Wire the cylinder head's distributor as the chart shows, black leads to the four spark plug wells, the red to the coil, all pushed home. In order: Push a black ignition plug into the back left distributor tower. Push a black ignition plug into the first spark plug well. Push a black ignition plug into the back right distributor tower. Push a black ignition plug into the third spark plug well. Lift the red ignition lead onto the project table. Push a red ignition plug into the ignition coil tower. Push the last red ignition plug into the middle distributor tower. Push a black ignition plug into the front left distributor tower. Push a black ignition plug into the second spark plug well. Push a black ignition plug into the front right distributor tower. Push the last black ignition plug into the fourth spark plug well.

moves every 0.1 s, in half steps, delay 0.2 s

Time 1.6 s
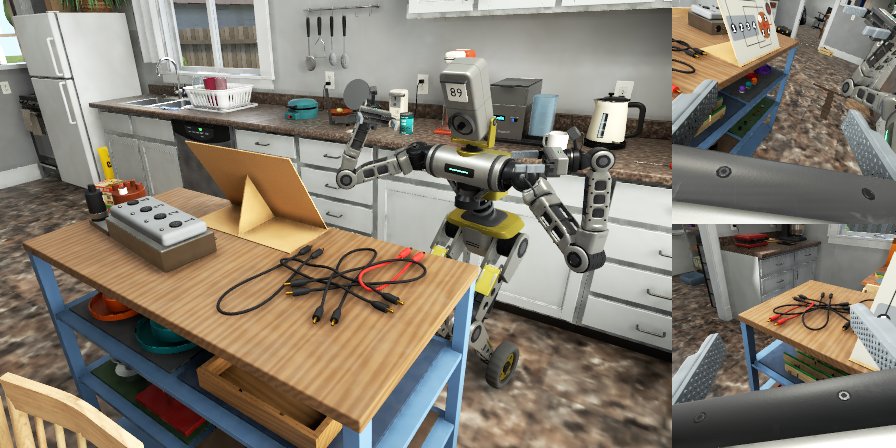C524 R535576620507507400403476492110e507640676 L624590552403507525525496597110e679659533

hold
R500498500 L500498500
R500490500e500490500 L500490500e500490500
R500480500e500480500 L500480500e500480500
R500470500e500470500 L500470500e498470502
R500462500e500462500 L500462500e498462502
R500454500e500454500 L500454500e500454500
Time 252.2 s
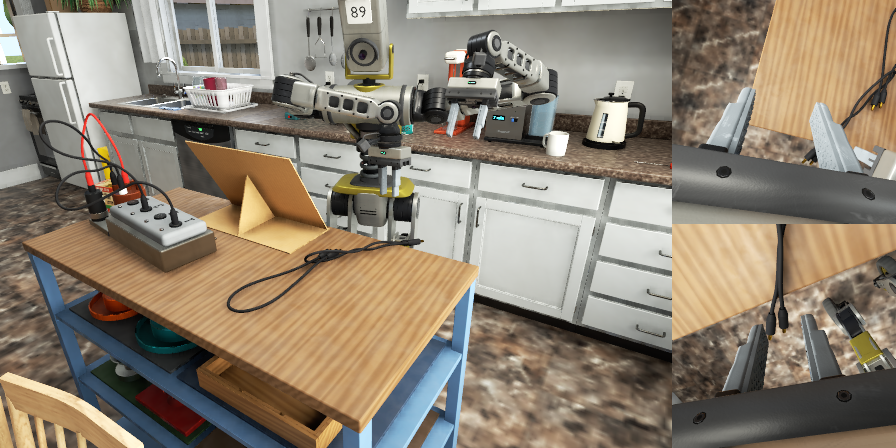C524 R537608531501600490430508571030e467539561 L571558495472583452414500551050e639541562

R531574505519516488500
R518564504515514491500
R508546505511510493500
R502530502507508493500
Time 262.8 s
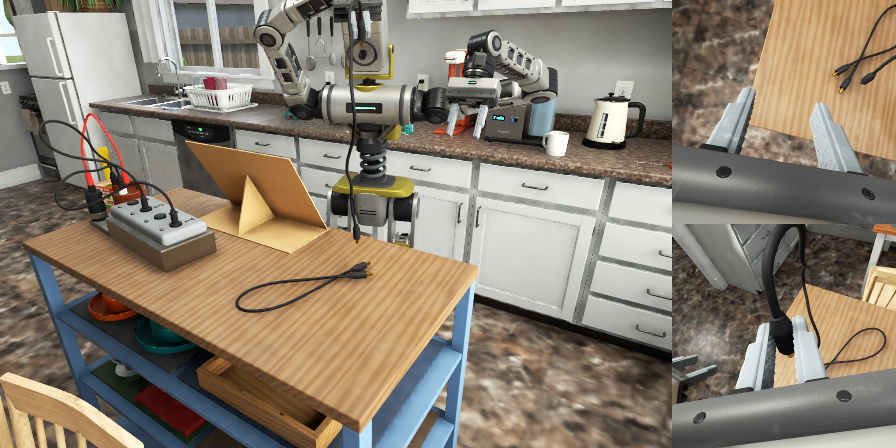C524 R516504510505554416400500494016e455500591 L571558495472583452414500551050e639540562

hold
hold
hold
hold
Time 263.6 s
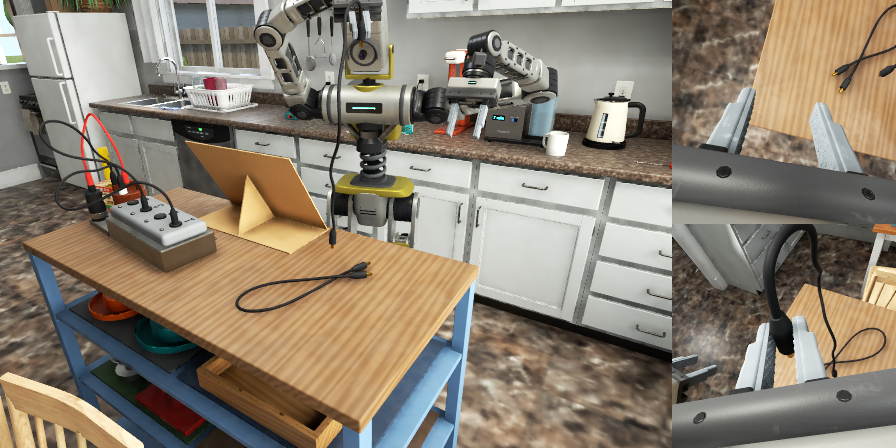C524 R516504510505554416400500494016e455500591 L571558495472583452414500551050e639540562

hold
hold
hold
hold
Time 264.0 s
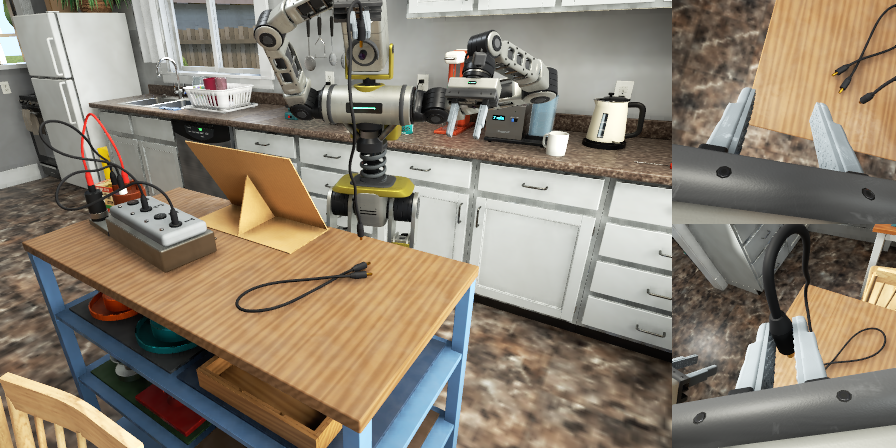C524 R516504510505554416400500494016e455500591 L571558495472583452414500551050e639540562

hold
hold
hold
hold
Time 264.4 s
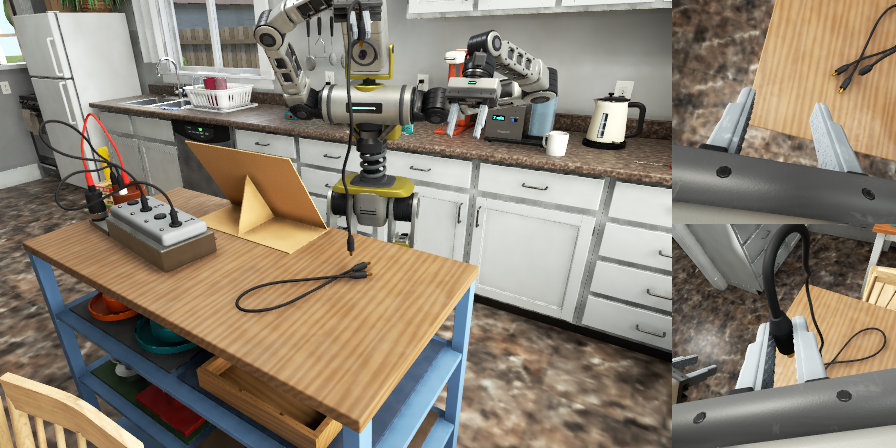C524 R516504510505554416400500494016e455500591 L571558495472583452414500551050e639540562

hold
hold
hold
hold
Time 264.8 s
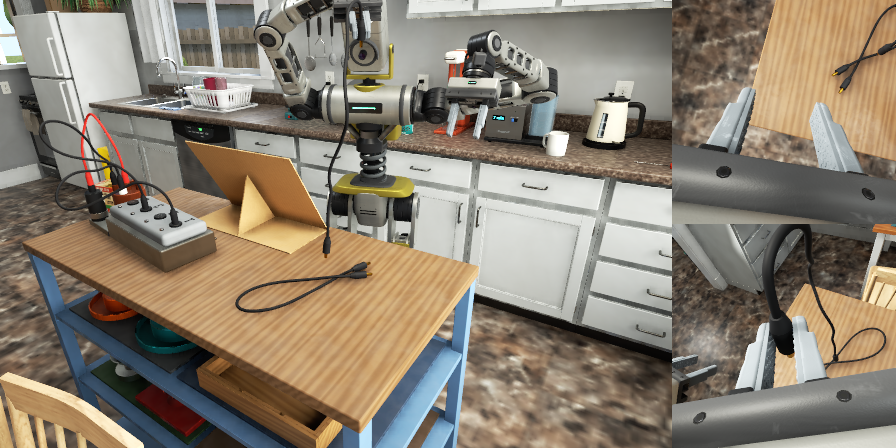C524 R516504510505554416400500494016e455500591 L571558495472583452414500551050e639540562

hold
hold
hold
hold
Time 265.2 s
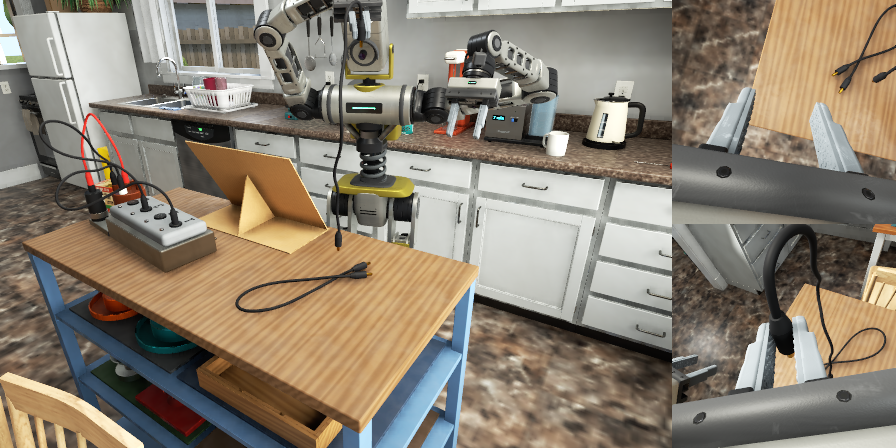C524 R516504510505554416400500494016e455500591 L571558495472583452414500551050e639540562

hold
hold
hold
hold
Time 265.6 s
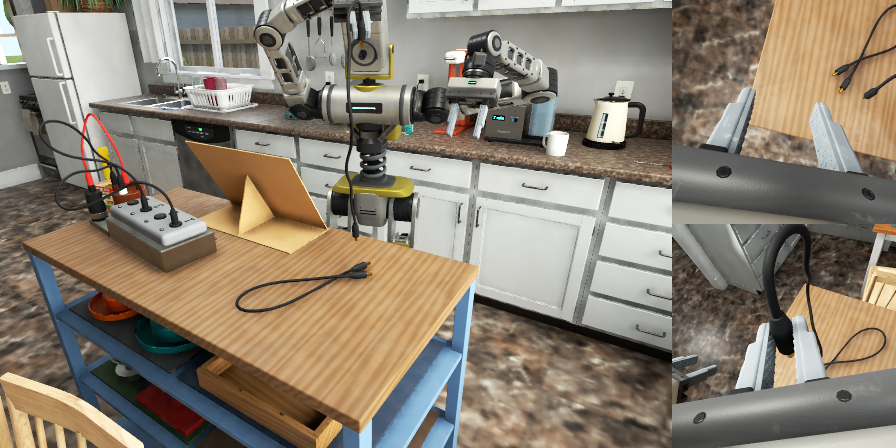C524 R516504510505554416400500494016e455500591 L571558495472583452414500551050e639540562

hold
hold
hold
hold
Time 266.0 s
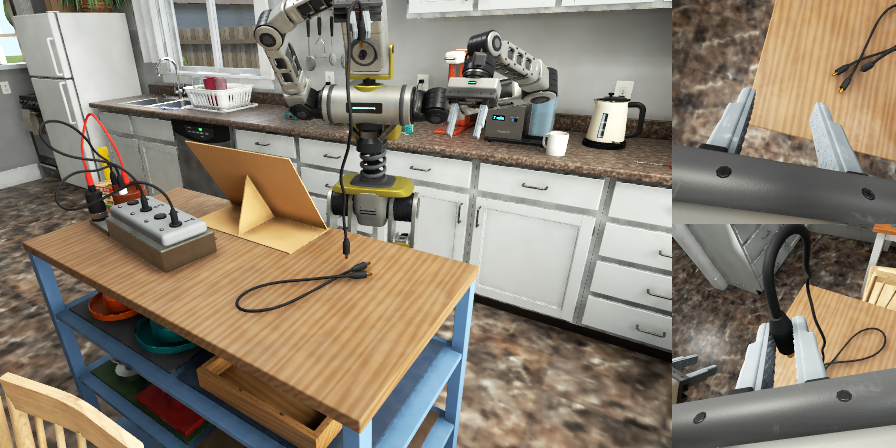C524 R516504510505554416400500494016e455500591 L571558495472583452414500551050e639540562

hold
hold
hold
hold
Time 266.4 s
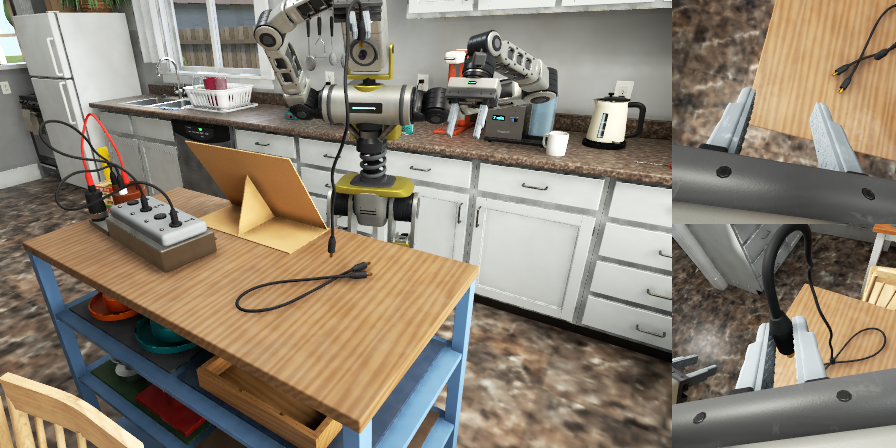C524 R516504510505554416400500494016e455500591 L571558495472583452414500551050e639540562

hold
hold
hold
hold
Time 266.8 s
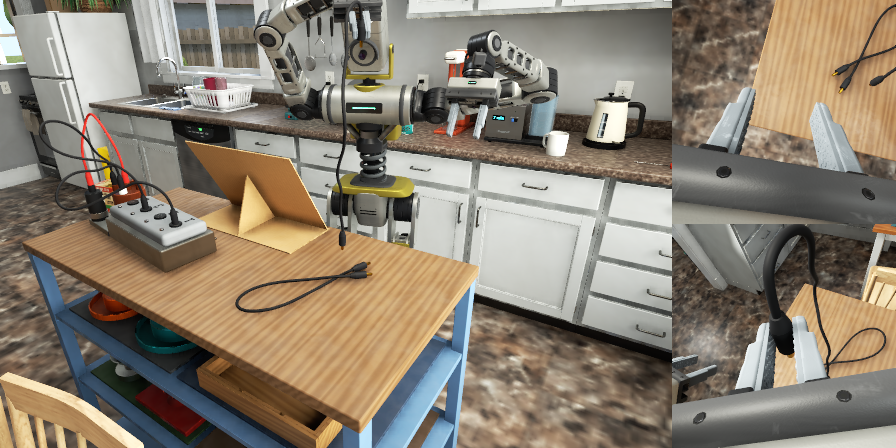C524 R516504510505554416400500494016e455500591 L571558495472583452414500551050e639540562

hold
hold
hold
hold
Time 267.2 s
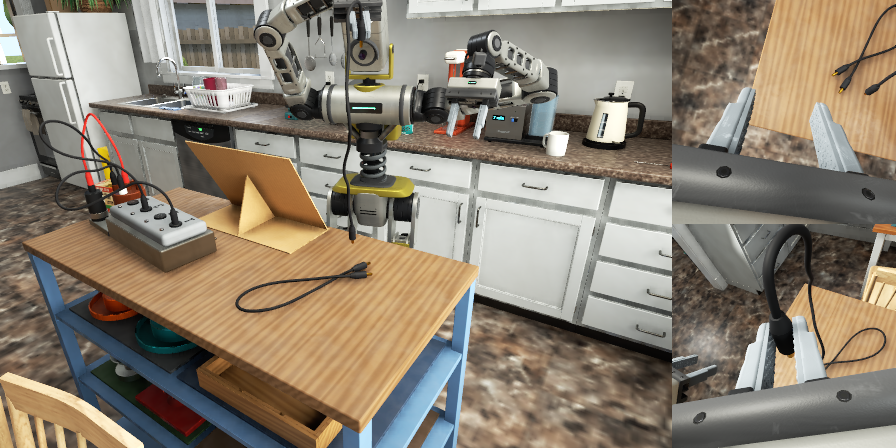C524 R516504510505554416400500494016e455500591 L571558495472583452414500551050e639540562

hold
hold
hold
hold
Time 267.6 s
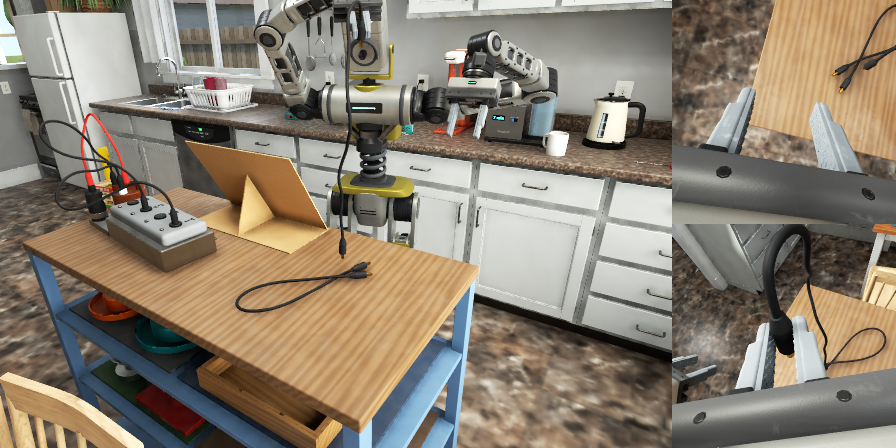C524 R516504510505554416400500494016e455500591 L571558495472583452414500551050e639540562

hold
hold
hold
hold
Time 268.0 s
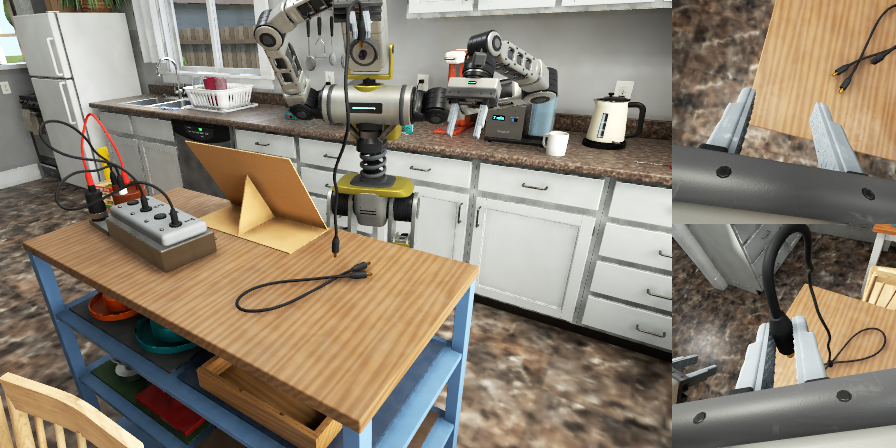C524 R516504510505554416400500494016e455500591 L571558495472583452414500551050e639540562

hold
hold
hold
hold
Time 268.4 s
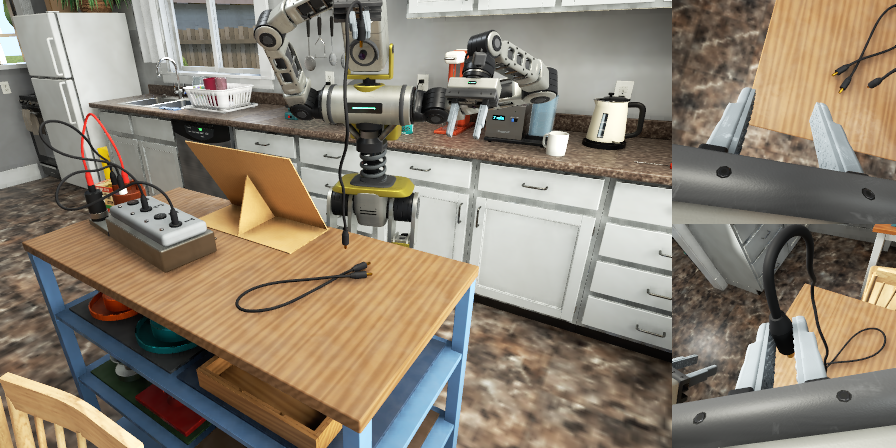C524 R516504510505554416400500494016e455500591 L571558495472583452414500551050e639540562

hold
hold
hold
hold
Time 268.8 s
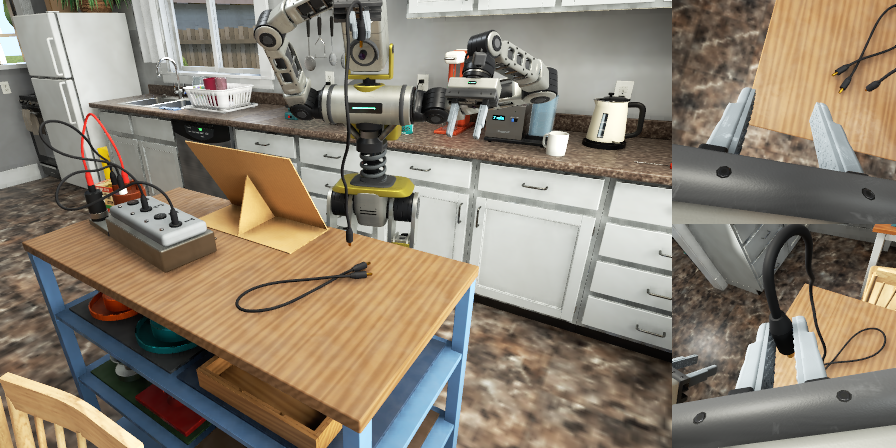C524 R516504510505554416400500494016e455500591 L571558495472583452414500551050e639540562

hold
hold
hold
hold
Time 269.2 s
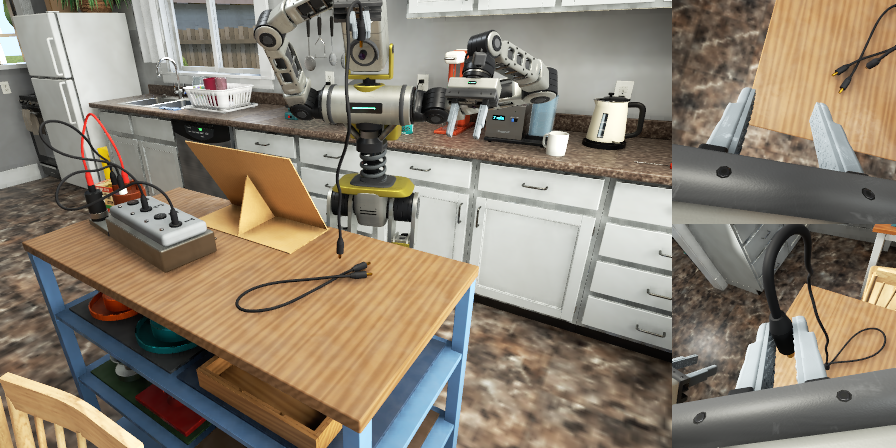C524 R516504510505554416400500494016e455500591 L571558495472583452414500551050e639540562

hold
hold
hold
hold
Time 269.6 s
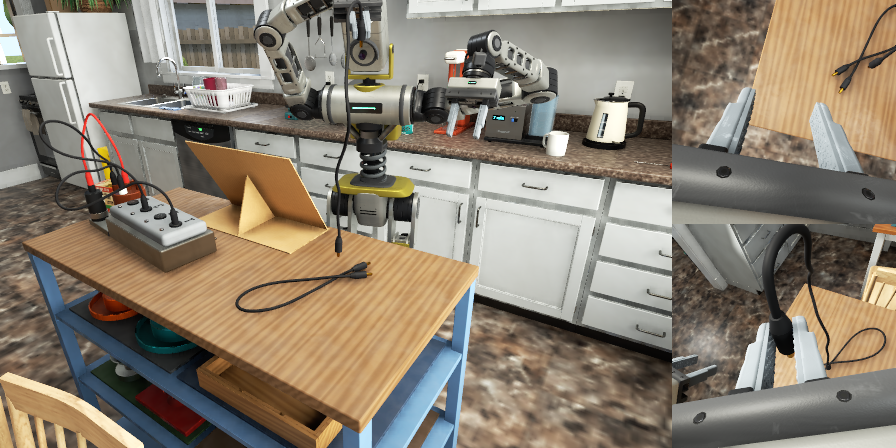C524 R516504510505554416400500494016e455500591 L571558495472583452414500551050e639540562

hold
hold
hold
hold
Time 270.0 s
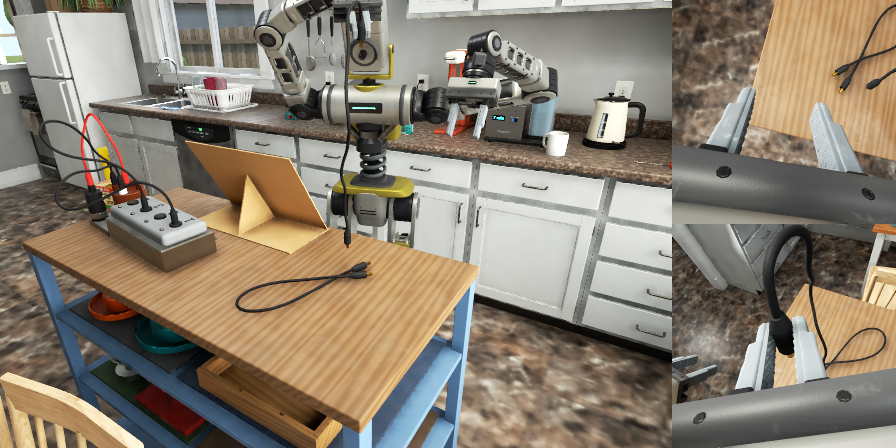C524 R516504510505554416400500494016e455500591 L571558495472583452414500551050e639540562

hold
hold
hold
hold
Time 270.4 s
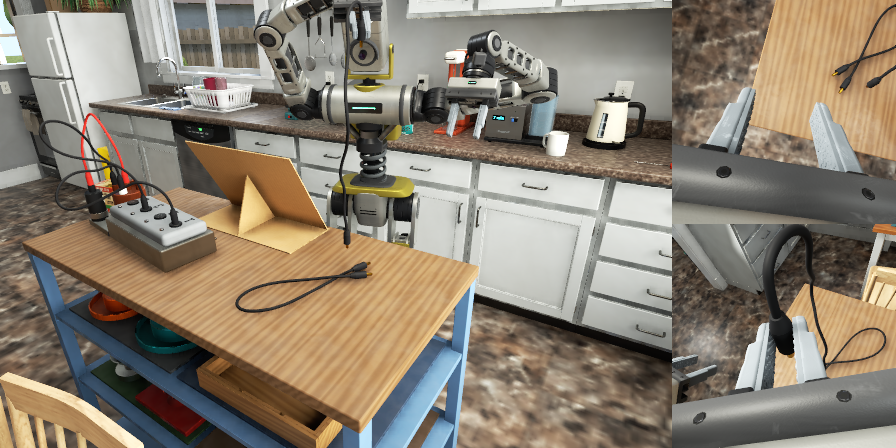C524 R516504510505554416400500494016e455500591 L571558495472583452414500551050e639540562

hold
hold
hold
hold
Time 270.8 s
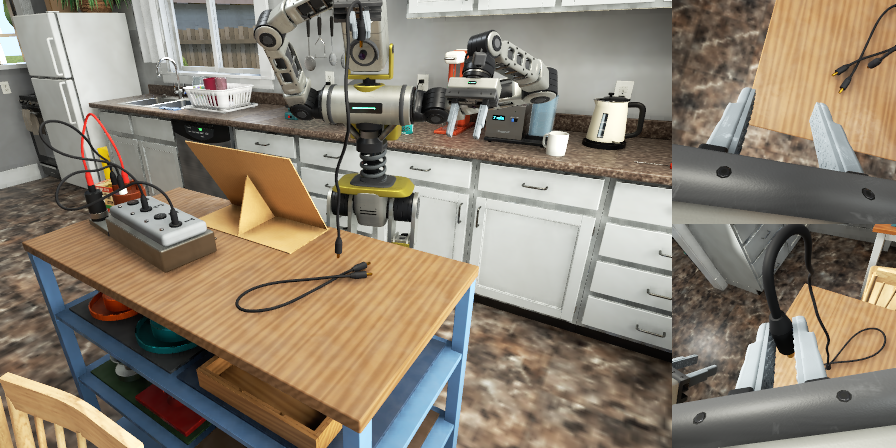C524 R516504510505554416400500494016e455500591 L571558495472583452414500551050e639540562

hold
hold
hold
hold
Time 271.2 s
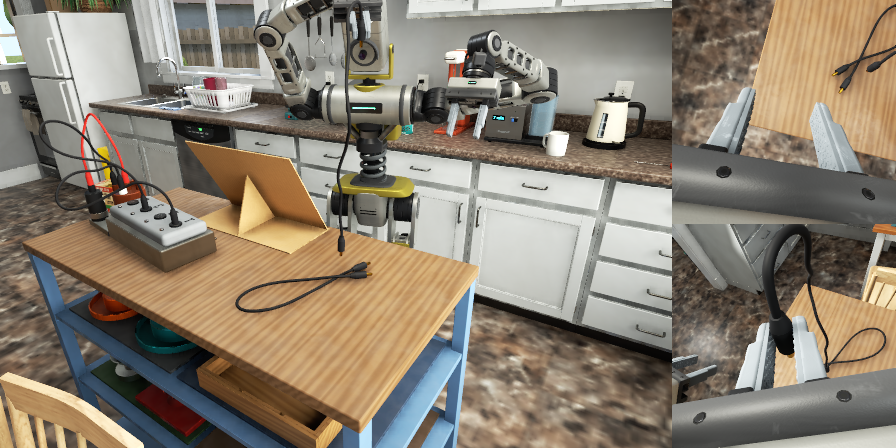C524 R516504510505554416400500494016e455500591 L571558495472583452414500551050e639540562

hold
hold
hold
hold
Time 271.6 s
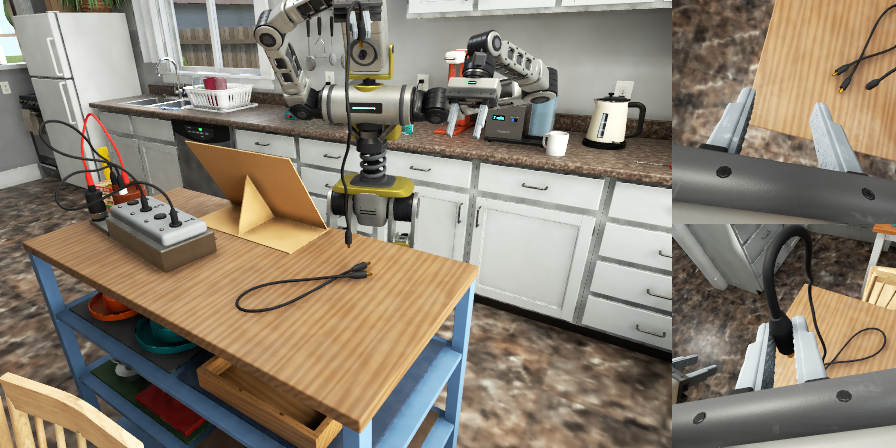C524 R516504510505554416400500494016e455500591 L571558495472583452414500551050e639540562

hold
hold
hold
hold
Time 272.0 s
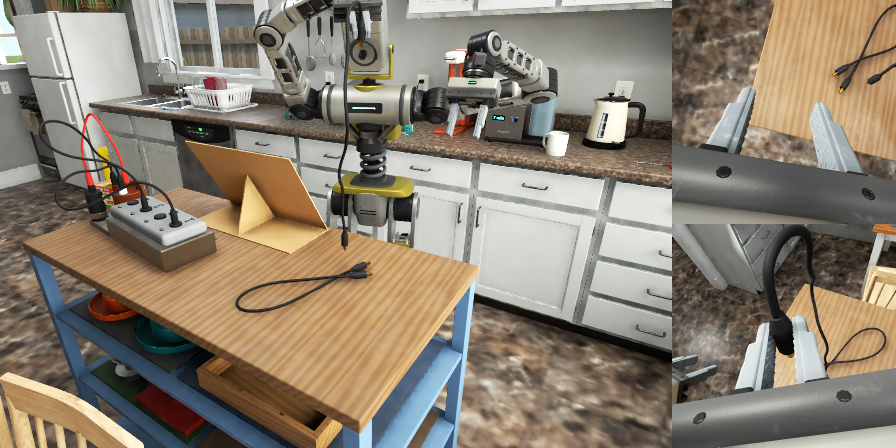C524 R516504510505554416400500494016e455500591 L571558495472583452414500551050e639540562

hold
hold
hold
hold
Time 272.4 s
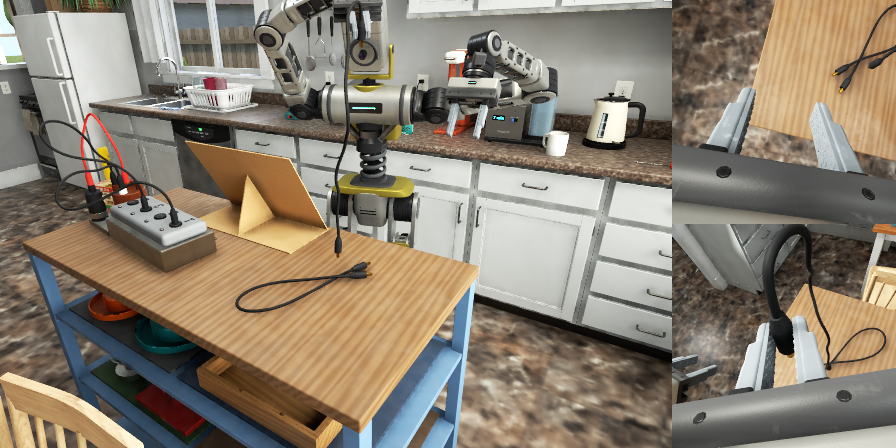C524 R516504510505554416400500494016e455500591 L571558495472583452414500551050e639540562

hold
hold
hold
hold
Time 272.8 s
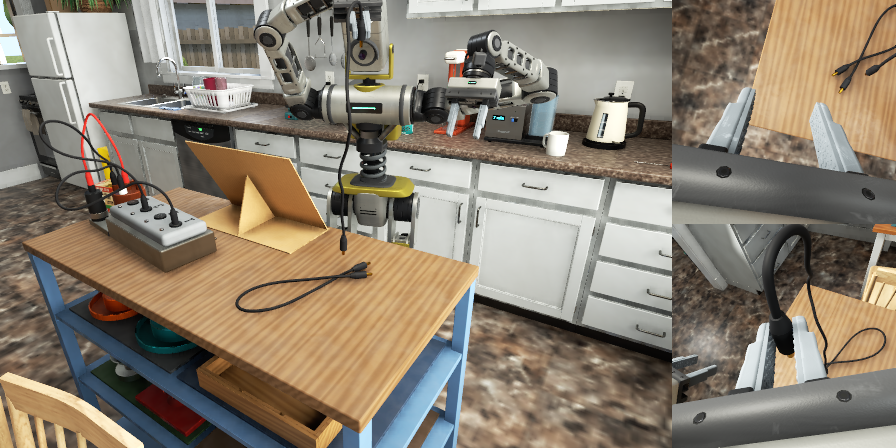C524 R516504510505554416400500494016e455500591 L571558495472583452414500551050e639540562

hold
hold
hold
hold
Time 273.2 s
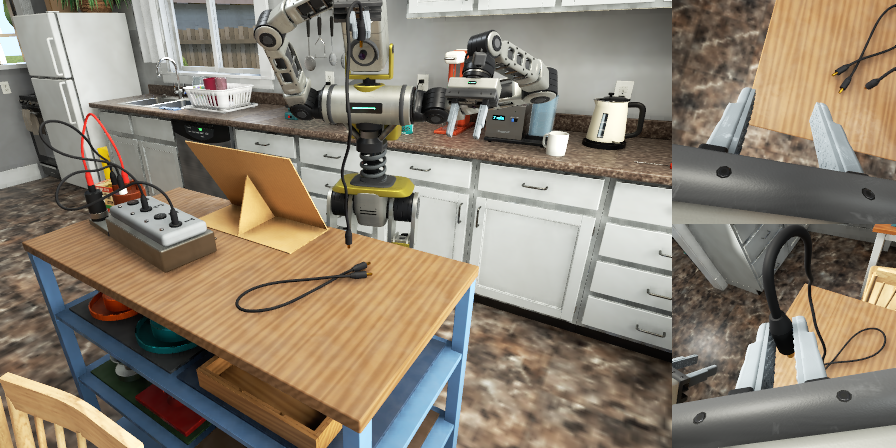C524 R516504510505554416400500494016e455500591 L571558495472583452414500551050e639540562

hold
hold
hold
hold
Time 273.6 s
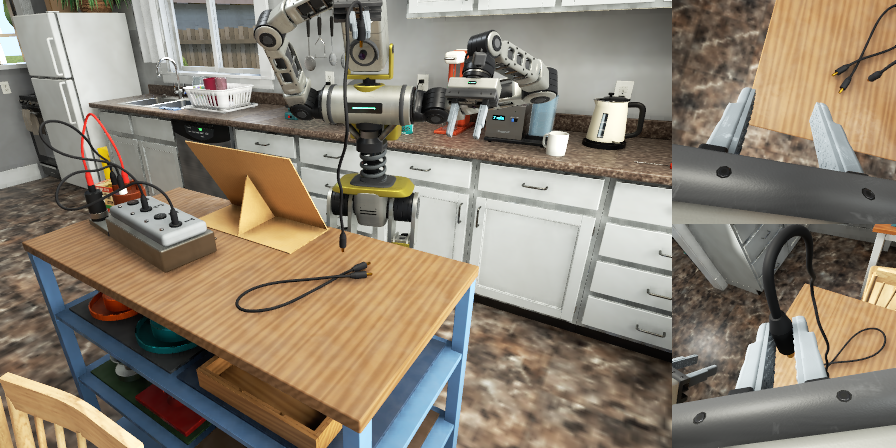C524 R516504510505554416400500494016e455500591 L571558495472583452414500551050e639540562

hold
hold
hold
hold
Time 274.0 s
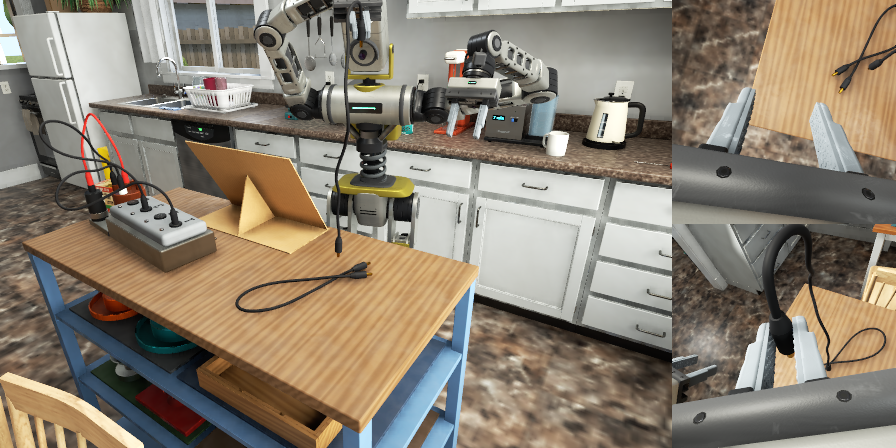C524 R516504510505554416400500494016e455500591 L571558495472583452414500551050e639540562

hold
hold
hold
hold
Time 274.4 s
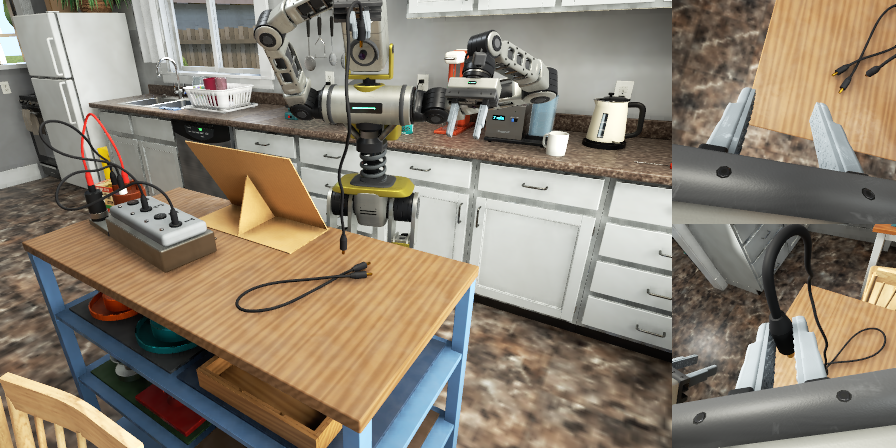C524 R516504510505554416400500494016e455500591 L571558495472583452414500551050e639540562

hold
hold
hold
hold
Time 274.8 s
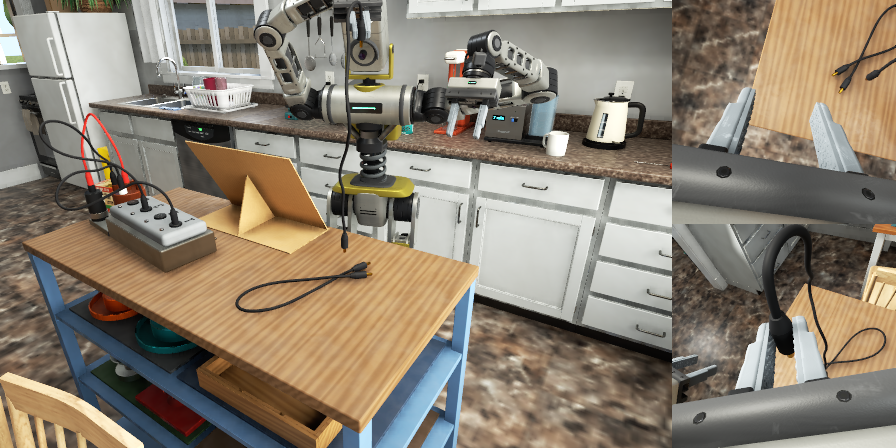C524 R516504510505554416400500494016e455500591 L571558495472583452414500551050e639540562

hold
hold
R504500496
R507502491500498500500
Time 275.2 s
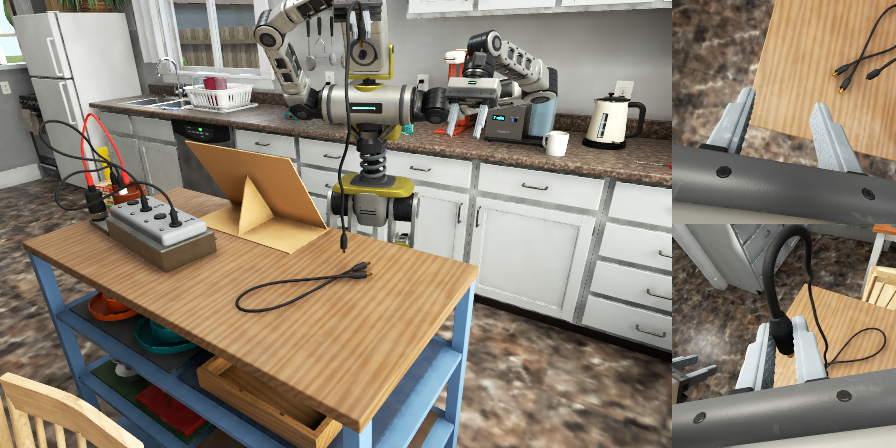C524 R516504510505554416400500494016e455500591 L571558495472583452414500551050e639540562

R515504485500494500500
R520504478500492500500
R524504472500490500500
R527506469500490500500
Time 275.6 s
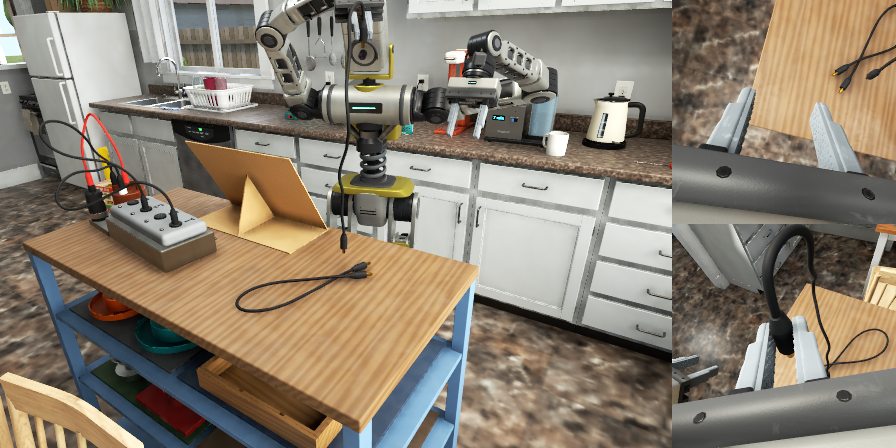C524 R517504509507554416400500492016e456501589 L571558495472583452414500551050e639540562

R527506467498490500500
R529506467498490500500 L500502500
R529504467498488500500 L494510499498502502500
R529504467500488500500 L488522495496504504500
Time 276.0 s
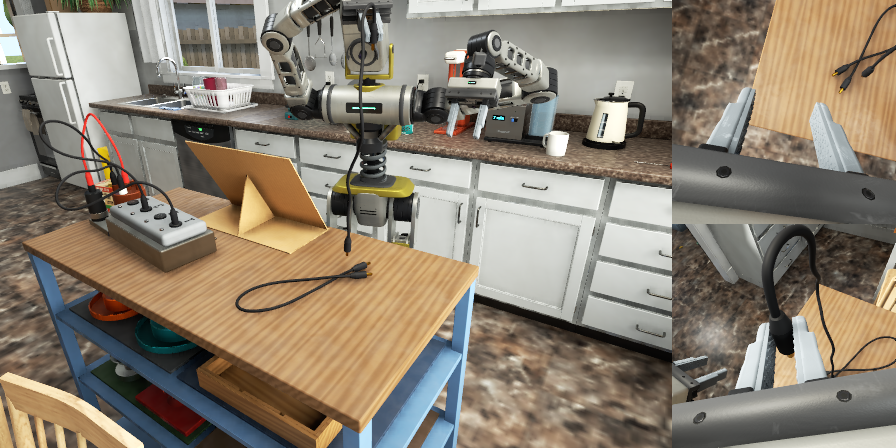C524 R523506502513554417401501485016e460503585 L571558495472583452414500551050e639540562

R527506467500490500500 L479540490493508507500
R527506467498490500500 L471558487489510509500
R527506467498490500500 L462574483487514511500
R525510470498490500500 L456582480485516513500
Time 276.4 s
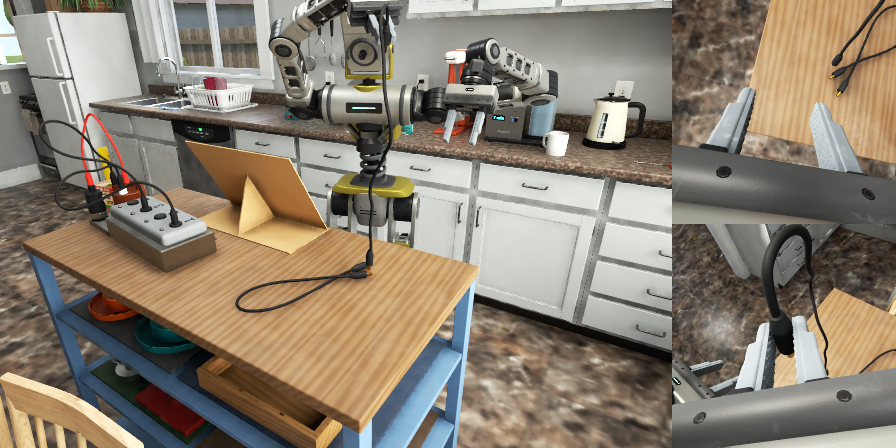C524 R529507495520555419403500477016e466506580 L569563494468581450416499554050e640542562

R522518476500492500500 L454586480485516515500
R517526482500494500500 L452586480485516515500
R509536489 L454586480483516516500
R504544496498498500500 L454586480483516514500e488516479
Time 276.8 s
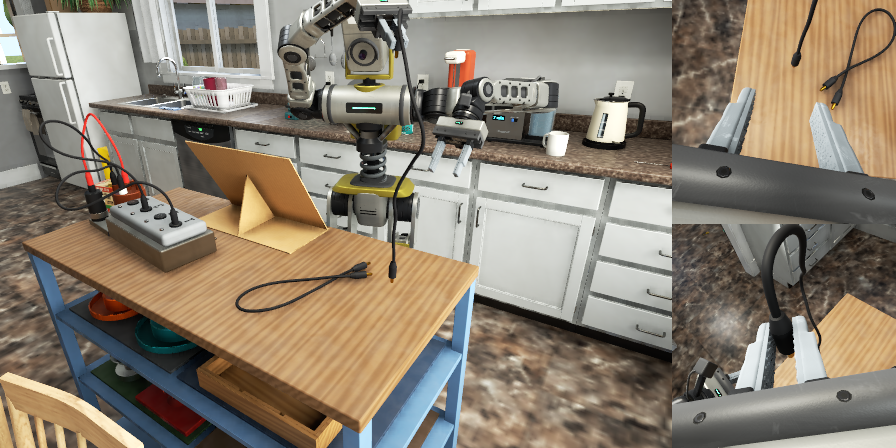C524 R535509489525555420405500470016e472510577 L560580489456572447422498562050e641549562

R500542498 L456586482483516514500e486516475
R498536500 L461584485485516513500e484518473
R500528500 L471576489487514513500e484526475
R500518500 L479562492489512511500e486528481
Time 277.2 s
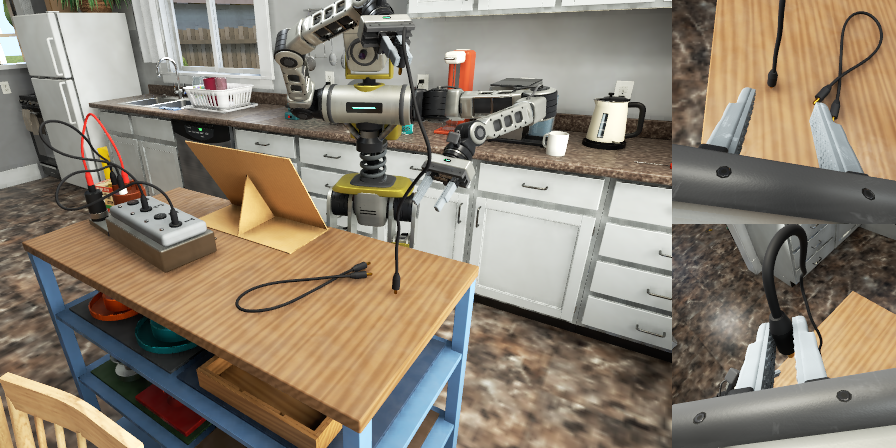C524 R536518488527554420405500468016e469512574 L550598485442560445430499571050e639553558

R500508500e500500504 L490544497491508507500e491524489
L496528498494506505500e495516494
R500498502500500500500 L498512500e498508496
L500506500
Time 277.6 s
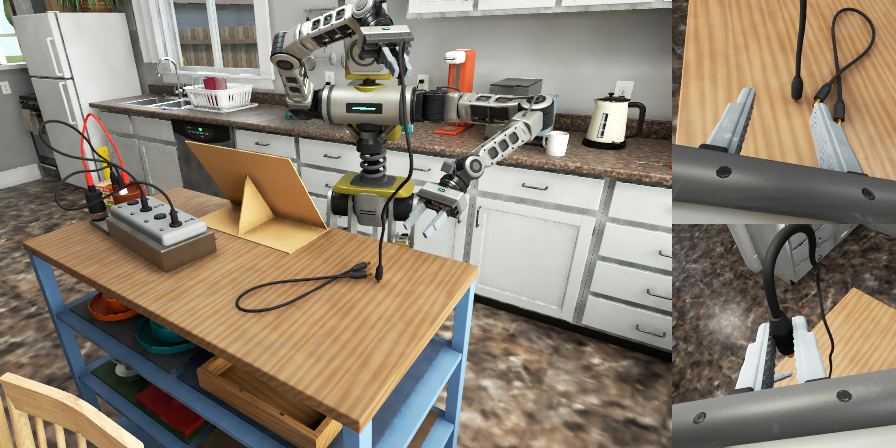C524 R536522487527554420405500468016e467514574 L545612484433551446437500577050e636558554

hold
hold
hold
hold
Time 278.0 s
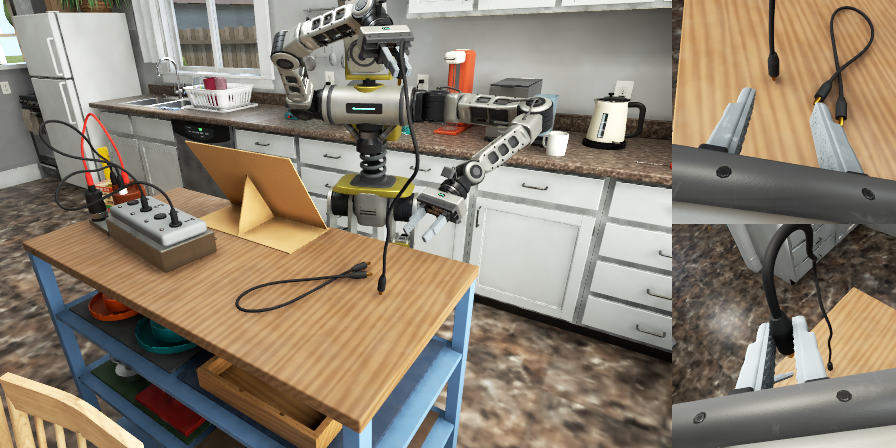C524 R536522488527554420405500468016e467513574 L545614484432550446438500578050e636559553

hold
hold
hold
hold
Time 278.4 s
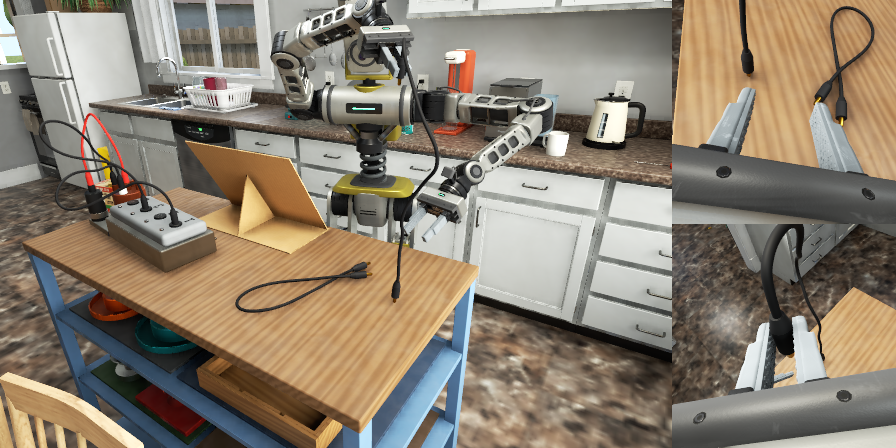C524 R536522488527554420405500468016e467513574 L545614484432550446438500578050e636559553

hold
hold
hold
hold
